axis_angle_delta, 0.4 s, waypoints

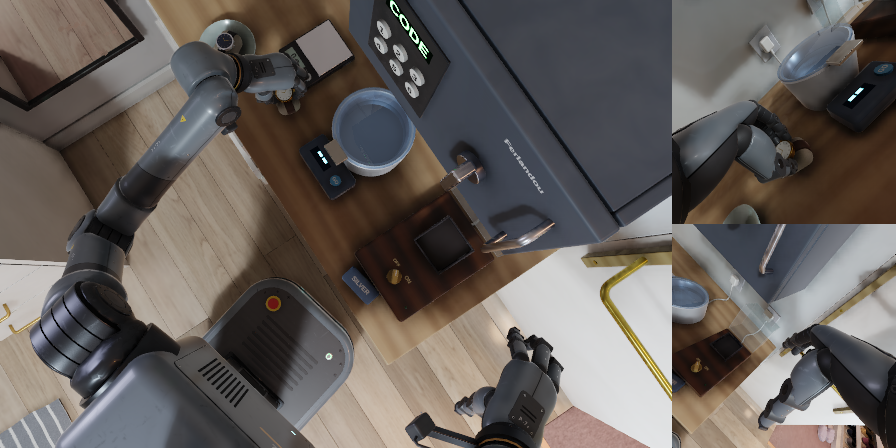R 386 -201 1208, 0 0 -100, 100 0 0, 96, tips 17 -13 122, 29 106 123, 6 107 125, -18 107 121. L 528 344 922, 7 -3 -100, -90 44 -8, 28, tips 16 -24 124, 25 -67 125, 6 -69 125, -14 -62 121. Camera 339 35 1906, 7 7 -100, 68 -73 0

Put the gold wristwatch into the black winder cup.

right position: 0.0 -0.1 0.0
left position: 0.0 -1.4 8.0; rotation: 0.60 0.51 -0.62 0.2; gripper: 1.2; thumb: 0.2 -1.8 -0.5; index: -0.1 1.0 -0.2; middle: 0.0 0.5 -0.1; ring: 0.0 0.0 0.0
